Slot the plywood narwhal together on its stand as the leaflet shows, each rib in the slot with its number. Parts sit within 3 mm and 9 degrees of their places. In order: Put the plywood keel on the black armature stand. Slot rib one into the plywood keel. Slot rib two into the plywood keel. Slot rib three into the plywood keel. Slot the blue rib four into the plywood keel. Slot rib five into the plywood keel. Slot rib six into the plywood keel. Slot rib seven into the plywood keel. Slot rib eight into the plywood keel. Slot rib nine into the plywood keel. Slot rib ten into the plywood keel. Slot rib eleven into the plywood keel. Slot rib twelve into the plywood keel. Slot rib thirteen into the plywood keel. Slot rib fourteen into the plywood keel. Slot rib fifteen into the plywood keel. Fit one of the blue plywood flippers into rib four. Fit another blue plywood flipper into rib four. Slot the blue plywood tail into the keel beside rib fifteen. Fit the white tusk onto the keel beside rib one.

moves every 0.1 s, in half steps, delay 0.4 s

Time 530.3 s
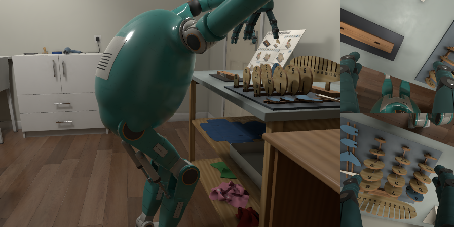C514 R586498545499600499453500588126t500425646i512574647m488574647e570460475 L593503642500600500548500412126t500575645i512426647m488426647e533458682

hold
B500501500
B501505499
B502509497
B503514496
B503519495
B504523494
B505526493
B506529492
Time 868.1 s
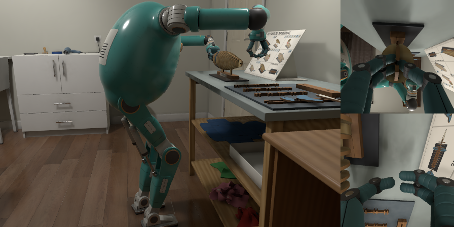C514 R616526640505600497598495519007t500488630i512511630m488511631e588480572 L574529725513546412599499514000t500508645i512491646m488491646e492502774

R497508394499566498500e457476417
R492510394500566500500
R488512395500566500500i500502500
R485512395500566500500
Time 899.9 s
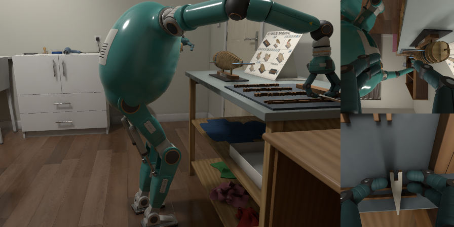C514 R632554507504599486599498515030t500476630i512522630m488523631e559473527 L525516750513546412599499514060t500539646i512462647m488462646e450469779

Rt500505500i500495500m500495500
Ri500495500m500495500
Rt500503500i500495500m500495500
Rt500503500i500495500m500495500
Rt500503500i500495500m500495500
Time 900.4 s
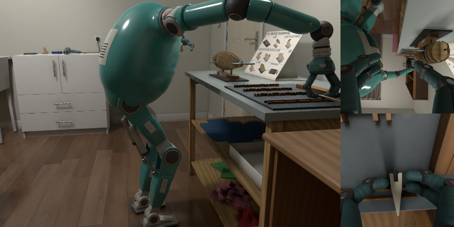C514 R632554507504599486599498515023t500479630i512519631m488519631e559473527 L525516750513546412599499514060t500539646i512462647m488462646e450469779

Rt500499500i500495500m500495500
Rt500501499i500498499m500498499
Rt500506496i500495497m500496497
Rt500512493i500493495m500494495
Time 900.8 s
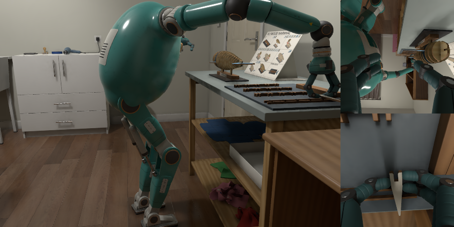C514 R632554507504599486599498515016t500482630i512515631m488515631e559473527 L525516750513546412599499514060t500539646i512462647m488462646e450469779

Rt500512493m500493495
Rt500512494i500491495m500491496
hold
hold
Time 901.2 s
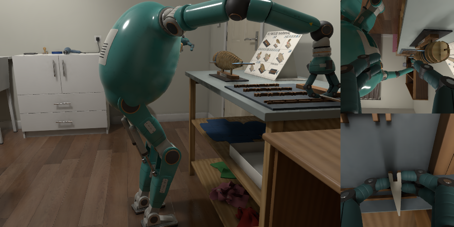C514 R632554507504599486599498515014t500482629i512513631m488513630e559473527 L525516750513546412599499514060t500539646i512462647m488462646e450469779

R500482503500498500500
R496462508500492500500
R488438524500480500500
R480426544500468500500
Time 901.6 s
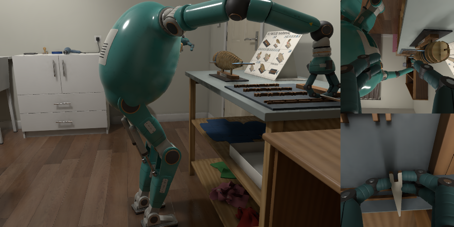C514 R632554507504599486599498515012t500484629i512513630m488513630e559473527 L525516750513546412599499514060t500539646i512462647m488462646e450469779

R469438570500462500500
R459464589500460500500
R455478597501462502500
R454480600501462502500
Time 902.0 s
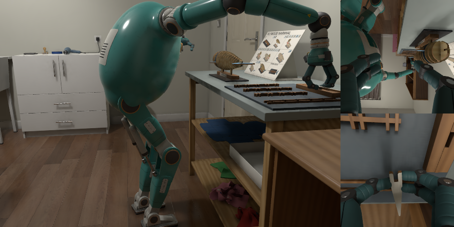C514 R631544511506599486597498526012t500484629i512513630m488513630e556468525 L526516750513546412599499514060t500539646i512462647m488462646e450469779

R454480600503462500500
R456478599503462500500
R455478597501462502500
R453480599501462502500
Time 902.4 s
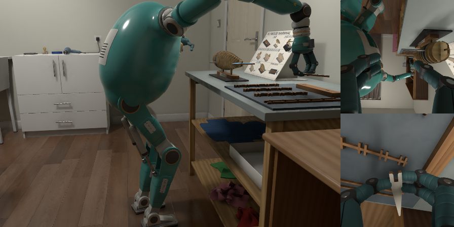C514 R622536530509599488585498552012t500484629i512513630m488513630e547456523 L525516750513546412599499514060t500539646i512462647m488462646e450469779

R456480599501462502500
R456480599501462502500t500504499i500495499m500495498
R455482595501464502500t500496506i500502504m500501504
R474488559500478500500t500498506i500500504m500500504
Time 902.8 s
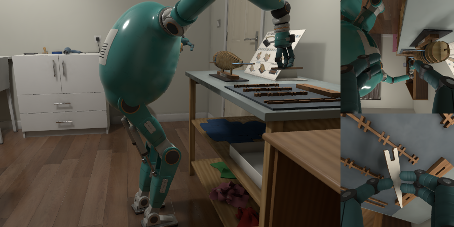C514 R611531554512599493564498577000t500492625i512506627m488507627e542450523 L525516750513546412599499514060t500539646i512462647m488462646e450469779

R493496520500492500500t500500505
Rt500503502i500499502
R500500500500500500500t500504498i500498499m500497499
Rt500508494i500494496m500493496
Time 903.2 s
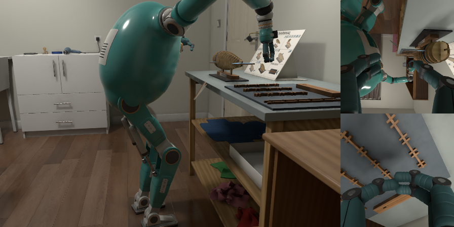C514 R603527572514599496544498590000t500493626i512504628m488505628e543451523 L525516750513546412599499514060t500539646i512462647m488462646e450469779

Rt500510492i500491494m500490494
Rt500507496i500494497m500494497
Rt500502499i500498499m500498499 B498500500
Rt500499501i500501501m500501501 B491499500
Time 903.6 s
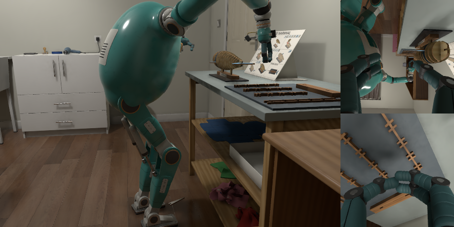C514 R603527573514599495543498590000t500495628i512504630m488503630e544451523 L525516750513546412599499514060t500539646i512462647m488462646e450469779

Rt500499501 B478497500
B464496500
Ri500499500 B453495501
B445494501
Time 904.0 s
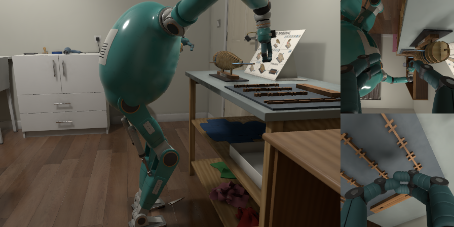C514 R602527573514599495543498590000t500496628i512502629m488502629e544451523 L525516749513546412599499514060t500539646i512462647m488462646e449469779

B440493501
B439493500
B442493500
B447494501
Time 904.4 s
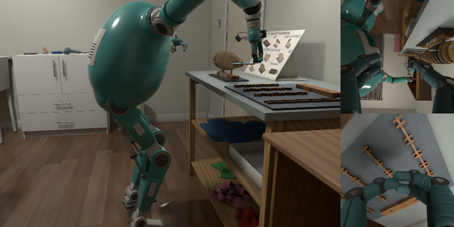C514 R585527564514599495543498590000t500494629i512503630m488503630e526451514 L507516740513546412599499514060t500539646i512462647m488462646e431469769

B456495501
B468496500
B480498500
hold
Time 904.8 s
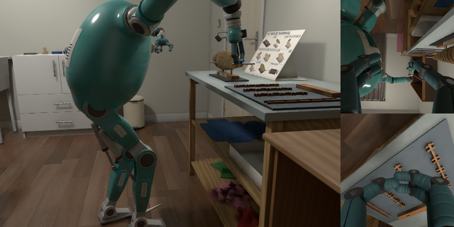C514 R565527552514599496543498590000t500494629i512503630m488503630e509451504 L487516729513546412599499514060t500539646i512462647m488462646e414469760

hold
hold
hold
hold
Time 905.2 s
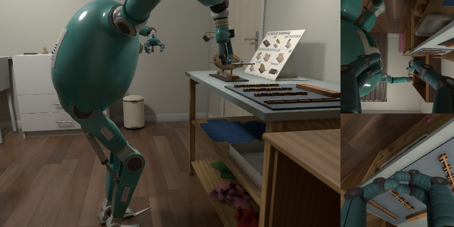C514 R553527546514599496543498590000t500494629i512503630m488503630e495451497 L475516723514546412599499515060t500539646i512462647m488462646e400469752

hold
hold
hold
hold
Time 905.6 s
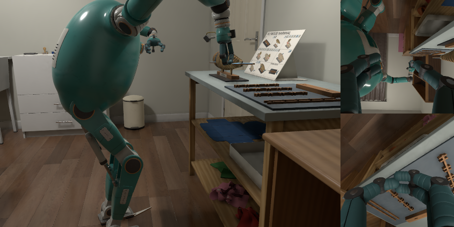C514 R554527547514599496543498590000t500494629i512503630m488503630e496451497 L476516723513546412599499515060t500539646i512462647m488462646e400469752

hold
hold
hold
hold
hold
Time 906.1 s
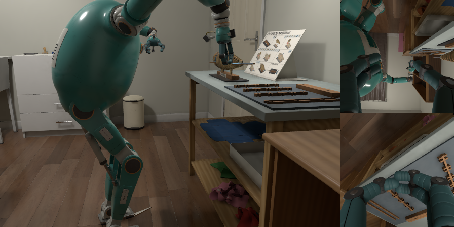C514 R554527547514599496543498590000t500494629i512503630m488503630e496451497 L476516723513546412599499515060t500539646i512462647m488462646e400469752

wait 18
B500503500
B500510500
B500519501
B500525501
B500529501
B500529501
B500525501
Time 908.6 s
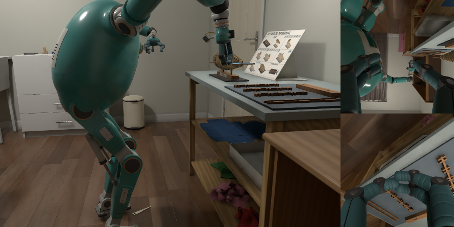C514 R553527549514599496543498590000t500494629i512503630m488503630e495451498 L475516725513546412599499515060t500539646i512462647m488462646e399469754

B500518501
B500510500
hold
hold
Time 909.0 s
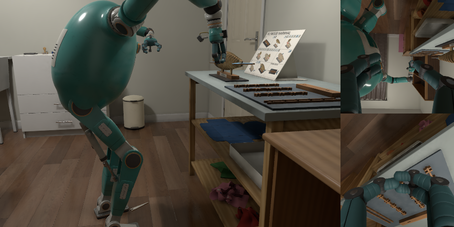C514 R549527561514599496543498590000t500494629i512503630m488503630e491451510 L470516738514546412599499515060t500539646i512462647m488462646e394469765

hold
hold
hold
hold
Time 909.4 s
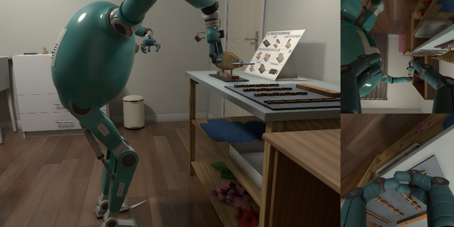C514 R547527565514599495542498591000t500494629i512503630m488503630e489451515 L468516741514546412599499515060t500539646i512462647m488462646e392469770

hold
hold
hold
hold
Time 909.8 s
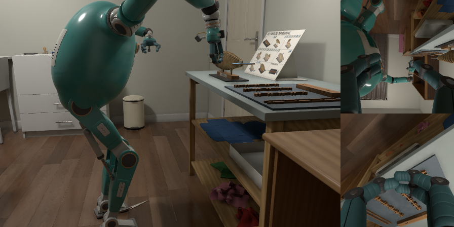C514 R547527565514599496542498591000t500494629i512503630m488503630e489451514 L469516741514546412599499515060t500539646i512462647m488462646e392469769

hold
hold
hold
hold
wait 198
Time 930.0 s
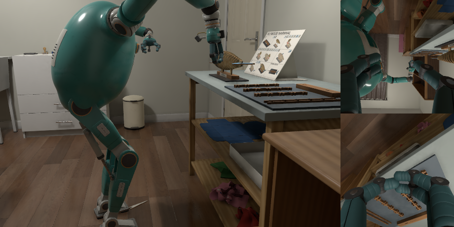C514 R547527565514599496542498591000t500494629i512503630m488503630e489451514 L469516741514546412599499515060t500539646i512462647m488462646e392469769

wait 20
R483502500501500502500t500499500i500501500m500501500
R462504498501498504500t500493501i500507501m500507501
R433508497501496509500t500487502i500510500m500510500
R414516498504496512500t500486501i500515500m500515500
R411532500505496514500t500490500i500512500m500512500
R418552503506494515500
R438574510506494515500
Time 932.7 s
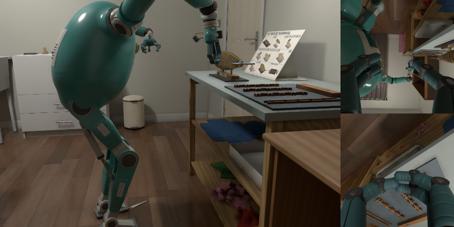C514 R542527564512599496542499591000t500491629i512506630m488506630e484447514 L469516741514546412599499515060t500539646i512462647m488462646e392469769

R462590515506494515500
R479600518505496516500
R490602517503496515500
R494602519504496512500
